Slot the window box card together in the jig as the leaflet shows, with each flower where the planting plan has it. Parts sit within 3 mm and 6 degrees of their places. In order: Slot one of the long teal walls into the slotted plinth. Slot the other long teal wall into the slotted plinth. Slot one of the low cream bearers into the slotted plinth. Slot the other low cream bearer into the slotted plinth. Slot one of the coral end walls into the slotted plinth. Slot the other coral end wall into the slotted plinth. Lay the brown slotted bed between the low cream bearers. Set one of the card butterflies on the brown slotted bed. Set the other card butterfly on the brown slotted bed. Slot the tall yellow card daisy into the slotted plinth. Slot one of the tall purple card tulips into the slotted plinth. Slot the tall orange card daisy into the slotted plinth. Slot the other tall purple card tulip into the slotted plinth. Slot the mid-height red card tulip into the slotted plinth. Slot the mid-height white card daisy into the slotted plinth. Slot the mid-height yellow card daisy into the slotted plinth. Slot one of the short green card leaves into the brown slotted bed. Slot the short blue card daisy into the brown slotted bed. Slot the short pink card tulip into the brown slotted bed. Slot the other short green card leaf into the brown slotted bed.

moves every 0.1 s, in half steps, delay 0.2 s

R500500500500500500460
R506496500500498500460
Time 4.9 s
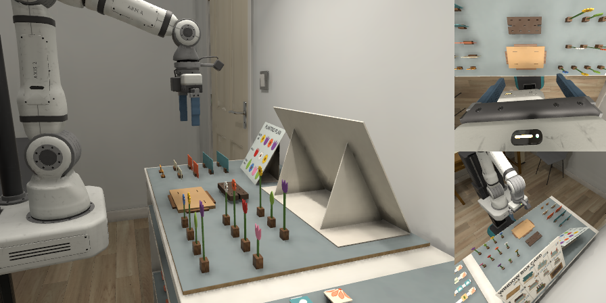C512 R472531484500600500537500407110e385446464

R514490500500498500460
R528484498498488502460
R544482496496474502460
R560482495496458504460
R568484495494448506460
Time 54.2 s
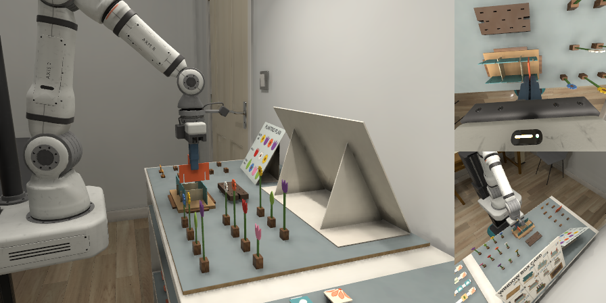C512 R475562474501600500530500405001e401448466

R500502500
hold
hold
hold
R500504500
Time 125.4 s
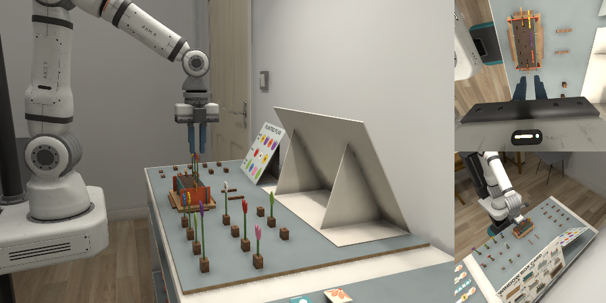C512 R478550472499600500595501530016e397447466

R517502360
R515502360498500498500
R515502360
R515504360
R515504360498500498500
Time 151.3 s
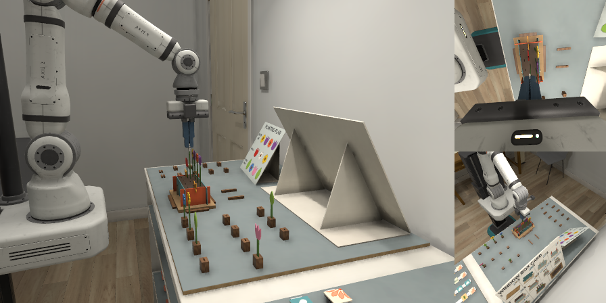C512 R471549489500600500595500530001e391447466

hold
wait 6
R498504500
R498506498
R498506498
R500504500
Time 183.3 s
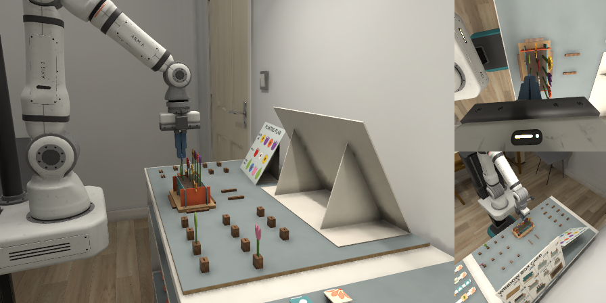C512 R464557492501600501596499530001e391446466

R500506500
hold
hold
R500500500
hold
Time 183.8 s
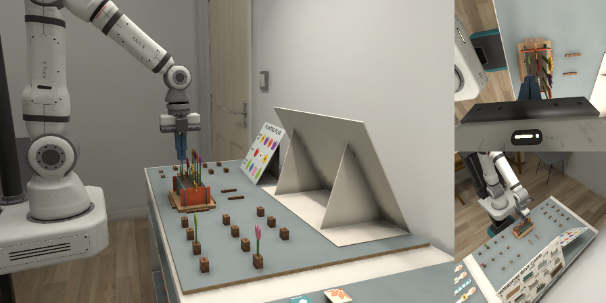C512 R465559492501600501596499530001e392447466

R500502500
R500508500
R500518500500500502500
R502530500
R502536500
R500534500
R500530500
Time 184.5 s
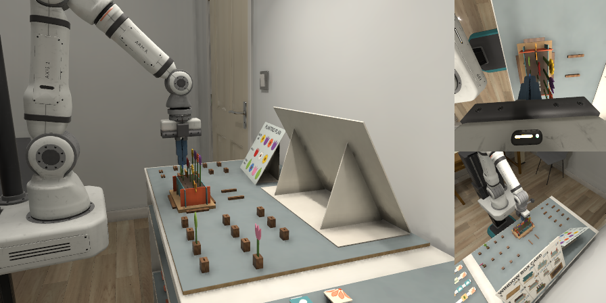C512 R465564492500600500596500530001e395447467

R500522500
R500514500
R500506500
R500502500
hold
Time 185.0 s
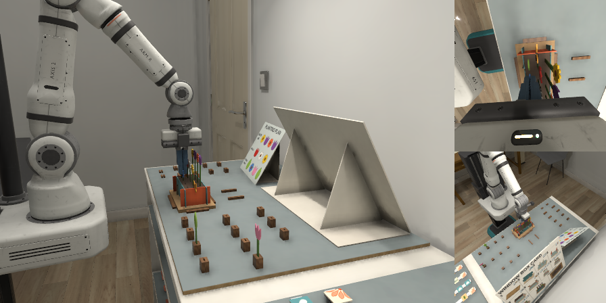C512 R465570492500600500596499530001e400447469

hold
R500502500500500500510
R500502500500500500507
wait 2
R500494500
R500484500
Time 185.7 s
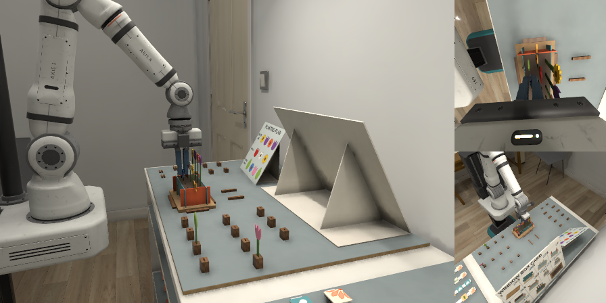C512 R465570492500600500596500530006e400448469

R500478500
R498478500
R500480490
R502482472
R505486442500500500510
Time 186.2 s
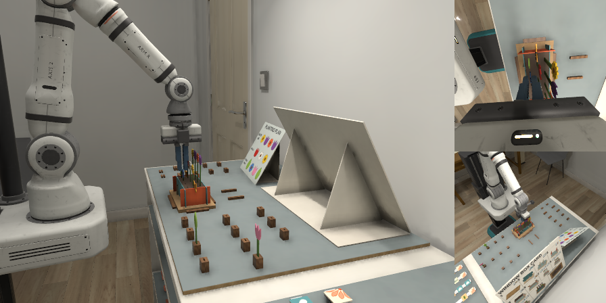C512 R465566492500600501596499530006e398447468

R507494412
R513498388
R521500372
R535502366
R549502367
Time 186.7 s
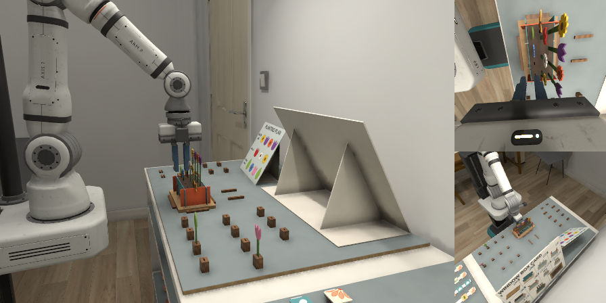C512 R467563474500600501596499529016e394447465

R563502373
R575502377
R583502381
R585502383
R583502385
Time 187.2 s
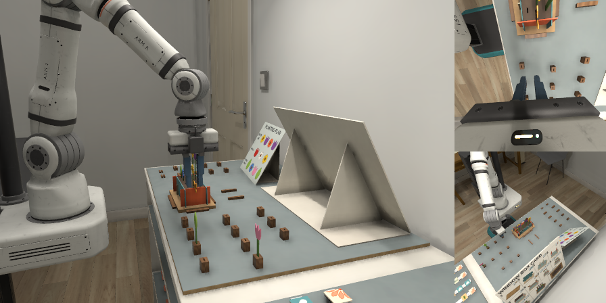C512 R480564441500600501596499529016e408449458

R583502385
R579504391
R569504405
R555506425
R543508442
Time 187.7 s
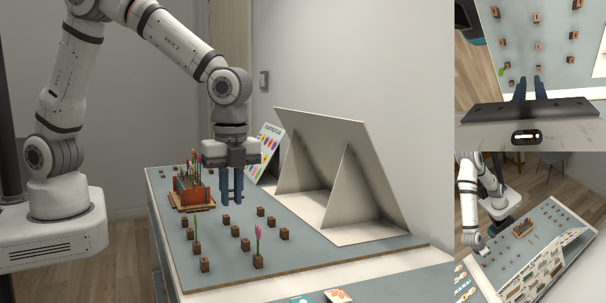C512 R502564411500600501596500530016e429458444

R528510462
R514508480
R506504492
hold
hold
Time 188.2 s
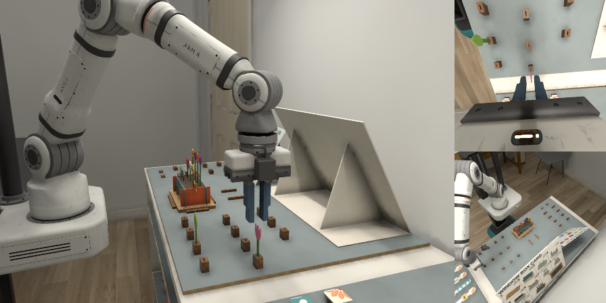C512 R512566398500600501595500530016e438466436

hold
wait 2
R500514500
R500528500
R500530500
R500520502
